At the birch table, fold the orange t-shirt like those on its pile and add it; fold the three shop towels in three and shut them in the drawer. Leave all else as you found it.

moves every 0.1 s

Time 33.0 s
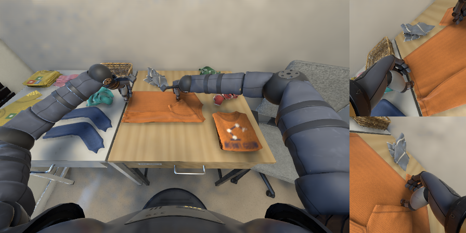C552 R502624388497599515480485597037t515521624i521573626m504573626r488573621l473575609e573554316 L437612370500600496499496400027t515474625i521432625m504432625r488432622l472429609e383578288 E500552

R500486506499502500500 L501498510502500500500
R500486504499502500500 L500498509502500500500
R500489503500502500500 L500498507502500500500
R500492502500502500500 L500499504
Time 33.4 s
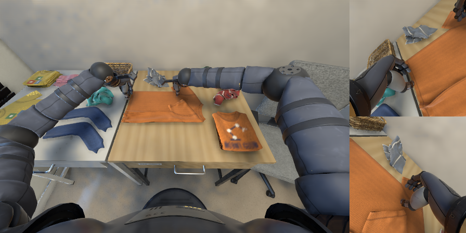C552 R501619390497599514483486598037t515521624i521573626m504573626r488573621l473575609e572551317 L438612374500600499499499400027t515474625i521432625m504432625r488432622l472429609e385578290 E500552

R500496501 L500500502501500500500
hold
hold
hold
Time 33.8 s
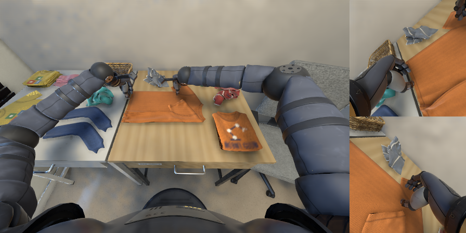C552 R501618391498599514484486598037t515521624i521573626m504573626r488573621l473575609e572551317 L438612374500600500499500400027t515474625i521432625m504432625r488432622l472429609e385578290 E500552

B504500500
B517500500
B531500500
B540500500
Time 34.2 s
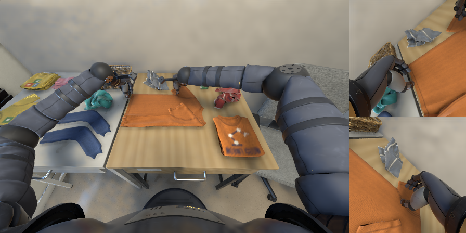C552 R501617391498599514484486598037t515521624i521573626m504573626r488573621l473575609e572551315 L438611375500600500499500400027t515474625i521432625m504432625r488432622l472429609e385578288 E500552

B540500500
B532500500
B516500500
R500495495
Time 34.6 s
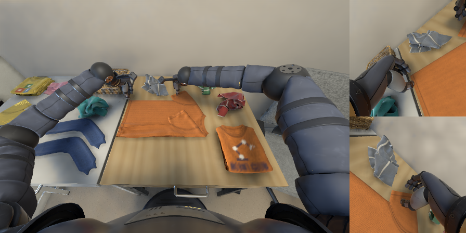C553 R502619389498599513484487598037t515521624i521573626m504573626r488573621l473575609e572551314 L438613373500600499499499400027t515474625i521432625m504432625r488432622l472429609e385578287 E500552

hold
hold
hold
hold
